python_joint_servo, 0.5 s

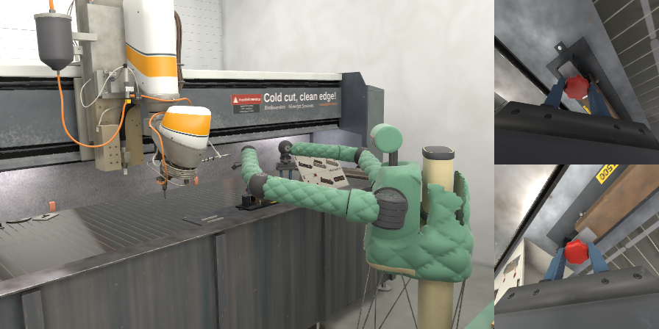R joints 124 75 -111 108 -79 98 95, 669 -523 103, 0 0 -100, 89 46 0, 41. L joints 98 -1 -82 69 94 -99 -97, 816 -258 103, 0 0 -100, 22 -98 0, 43. Torso joints 459. Base. Camera 90 1971 613, 31 -94 -15, -95 -31 -3
right.servo_j([2.158, 1.302, -1.932, 1.890, -1.373, 1.716, 1.666])
right.gripper.move(0.041)
left.servo_j([1.711, -0.012, -1.435, 1.198, 1.648, -1.735, -1.694])
left.gripper.move(0.043)
torso.move(0.459)
base.move(0.000, 0.000, 0.000)

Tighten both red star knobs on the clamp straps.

right.servo_j([2.149, 1.303, -1.927, 1.889, -1.376, 1.714, 2.163])
right.gripper.move(0.056)
left.servo_j([1.693, -0.016, -1.418, 1.196, 1.623, -1.748, -2.193])
left.gripper.move(0.058)
torso.move(0.462)
